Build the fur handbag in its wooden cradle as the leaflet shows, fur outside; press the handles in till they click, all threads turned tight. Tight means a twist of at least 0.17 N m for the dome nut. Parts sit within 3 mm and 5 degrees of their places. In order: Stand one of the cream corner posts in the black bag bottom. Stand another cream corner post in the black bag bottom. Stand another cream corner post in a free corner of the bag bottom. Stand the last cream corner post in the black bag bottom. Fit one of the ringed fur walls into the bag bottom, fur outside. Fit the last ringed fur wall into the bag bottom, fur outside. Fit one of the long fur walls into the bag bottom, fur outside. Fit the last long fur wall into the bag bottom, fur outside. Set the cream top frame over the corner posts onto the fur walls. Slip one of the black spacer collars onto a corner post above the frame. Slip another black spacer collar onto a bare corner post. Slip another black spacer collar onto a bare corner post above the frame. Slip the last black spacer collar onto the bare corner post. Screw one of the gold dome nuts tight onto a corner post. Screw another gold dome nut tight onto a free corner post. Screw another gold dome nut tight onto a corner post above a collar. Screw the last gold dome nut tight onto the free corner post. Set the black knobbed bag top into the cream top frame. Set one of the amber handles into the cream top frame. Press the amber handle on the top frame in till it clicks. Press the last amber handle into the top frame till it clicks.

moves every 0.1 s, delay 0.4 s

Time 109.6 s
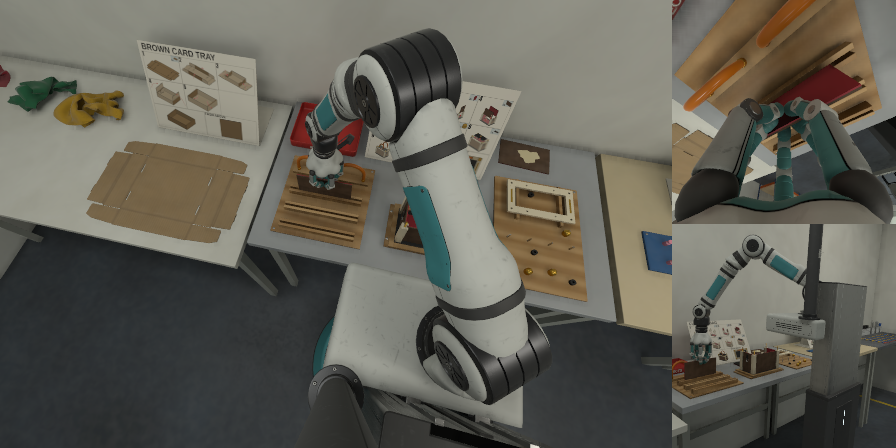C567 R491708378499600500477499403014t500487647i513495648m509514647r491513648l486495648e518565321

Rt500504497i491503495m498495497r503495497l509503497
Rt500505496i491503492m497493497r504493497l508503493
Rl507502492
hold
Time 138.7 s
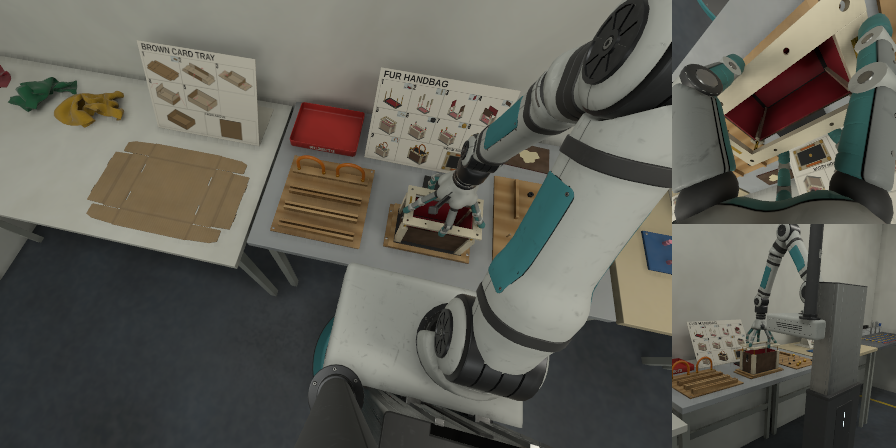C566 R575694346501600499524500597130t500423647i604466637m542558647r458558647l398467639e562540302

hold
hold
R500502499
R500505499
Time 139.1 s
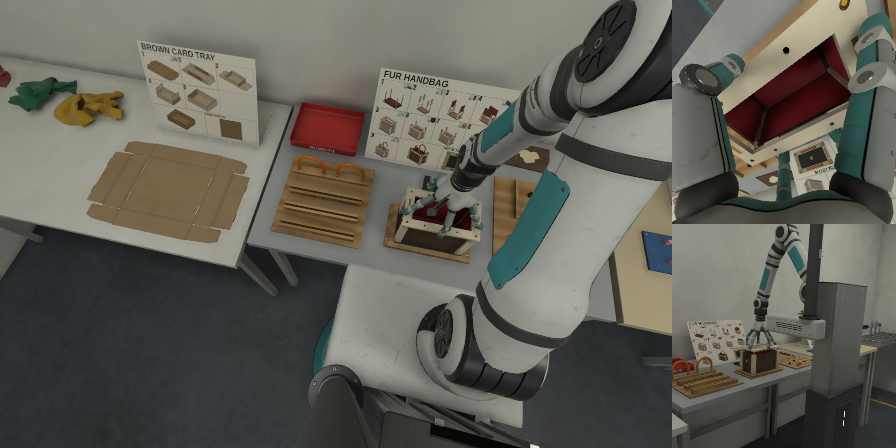C566 R575697346502600499524500597130t500423647i604466637m542558647r459557647l399467639e563542304

R501507499
R501507499
R501507498500500501500
R501506498r502486500
hold
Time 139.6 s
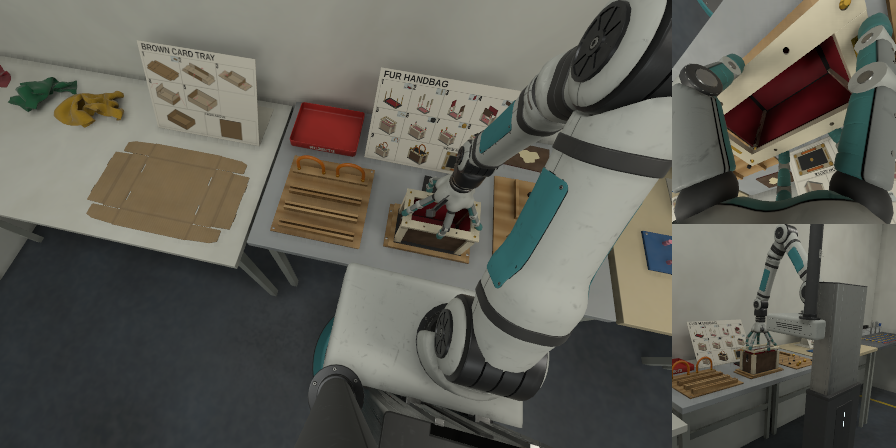C566 R575698346502600499524500597130t500423647i604466637m542558647r459557647l399467639e563543306

R500501499t500512502i496502503m496490501r503490501l499500500
Rt500504500i498501501m499497500r501497500l500500501
Rt500499500i499500500m500501500r500501500l500500501
Ri500500501m501501500
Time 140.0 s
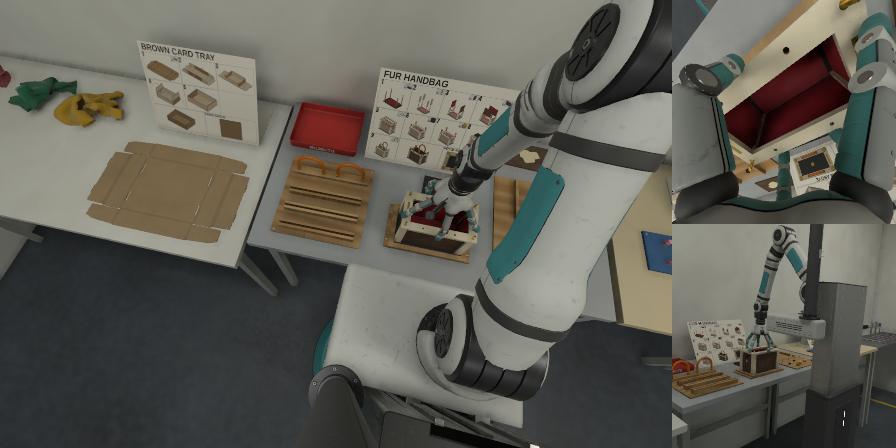C566 R575701346501600499524501597130t500423647i604466636m542558647r459557647l399467639e564545308

R501500498i499501501r499501500l504502503
Rt500500501i499501501m501501500r499501500l501501501
Rt500498500m502502500r498502500l501501501
Rt500495500i502500499m505506500r494507500l497499498
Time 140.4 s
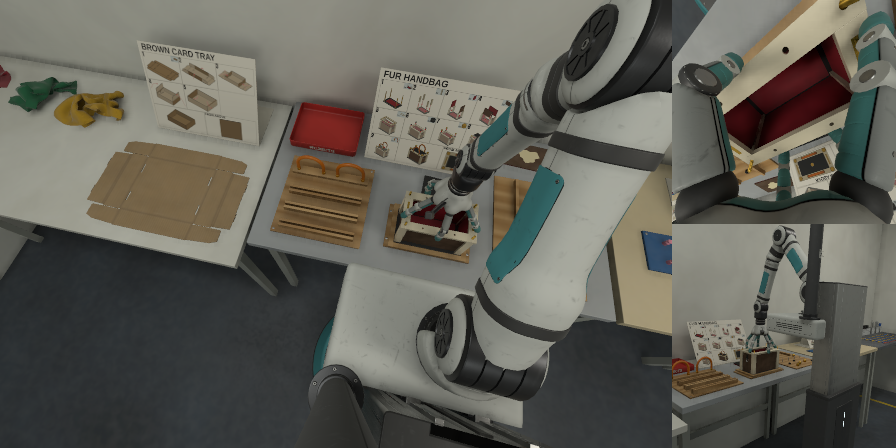C566 R575702346501600499523501597132t500421646i604465636m542558647r458558647l397466638e564545308

Rt500495500i504499497m505507500r494508500l498500498
Rt500498500i506499495l491498493
Ri507498493
Ri505499495l491497492
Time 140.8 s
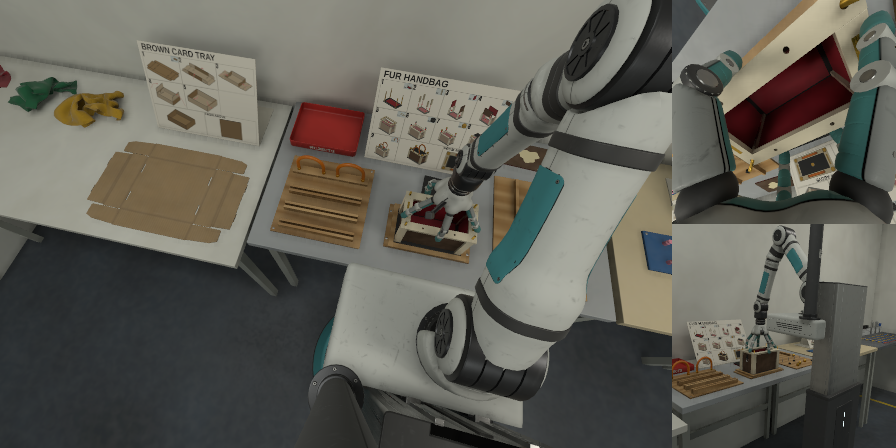C566 R575701346501600499524501597137t500419647i605465636m544560647r457560647l398467638e564545308

Ri503499498l492497492
Rl496498496
Rt500501500l496499496
Rl497499498
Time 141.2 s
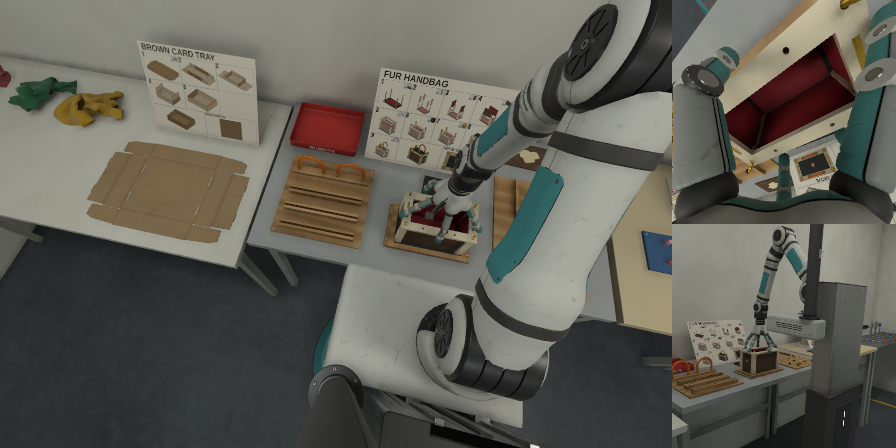C566 R575702346501600499524501597150t500416647i611464630m549567647r452567647l392465634e564545308

Rl496499496
R500498499l497499497
R500493499
R501486499
R503479498
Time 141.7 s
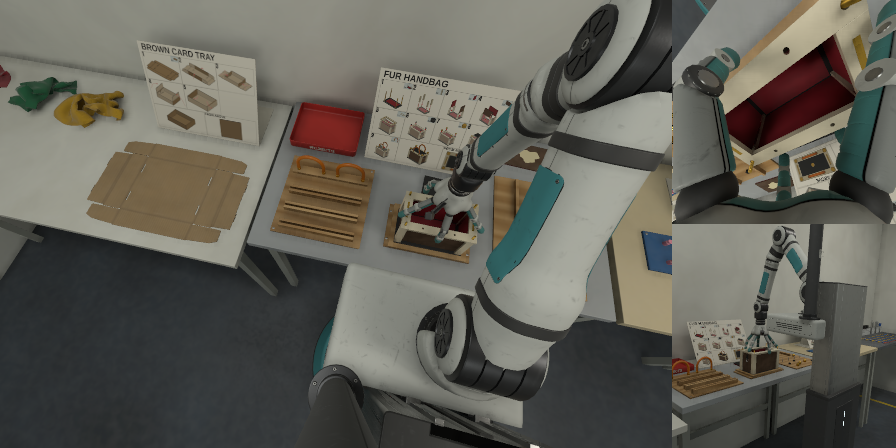C566 R575702346501600499524501597150t500417647i613463629m549567647r451567647l389464631e564545308

R506476497501502500500t500502500m499499500r500499500l501500501
R510480495500505500500t500505500m497496500r503496500
R515487494500508500500t500508500m495493500r505493500
R520492492500510500500t500510500m494492500r506492500
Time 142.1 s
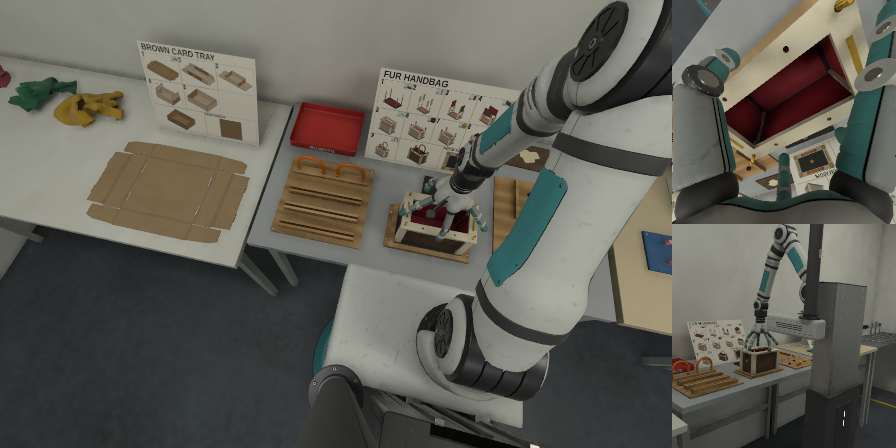C566 R575698345501600499524501597149t500417647i613463629m549567647r451567647l387463628e563543306

R524493490500512500500t500508500m494491500r506491500
R528493489500514500500t500506500m493491500r506491500
R531494488500516500500t500505500m493491500r506491500
R533495487500517500500t500506500m493491500r507491500
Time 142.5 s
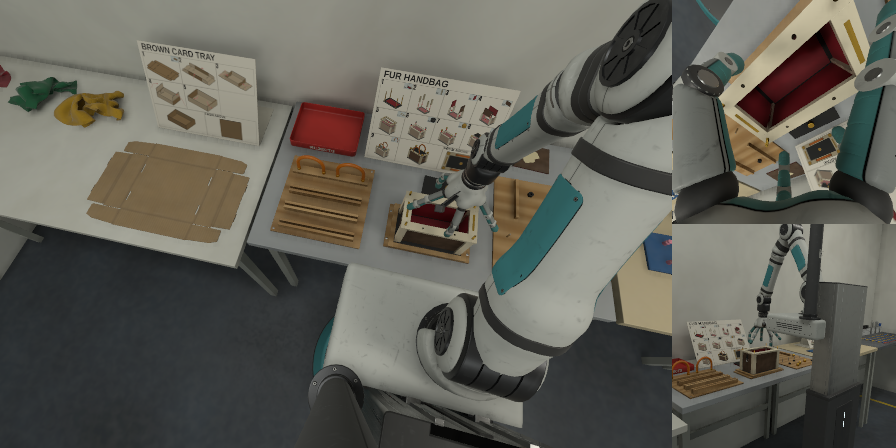C566 R580690344501600500532500595137t500424647i613463629m545562647r455562647l387463629e564538299

R533497487500517499500t500507500m493491500r507491500
R533498487500517499500t500508500m493490500r507491500
R532500487500516500500t500508500m493490500r507491500
R532502487501516500500t500508500m493490499r507490500
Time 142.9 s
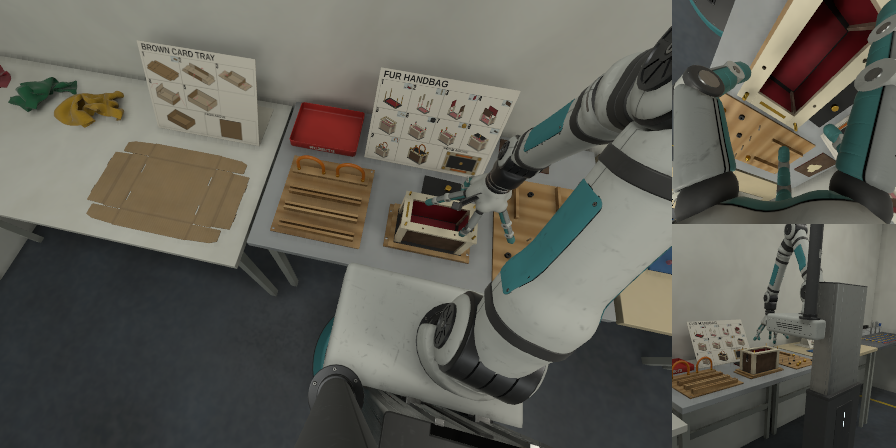C566 R592688339500600500552500585114t500432647i613463629m537551647r462552647l387463629e569537295

R532503487500517499500t500508500m493490494r507490495
R532505488500517499500t500509500m493490490r507490491
R531508488500516500500t500510500m494491488r507491489
R530512488500515500500t500511496m494492491r506492490
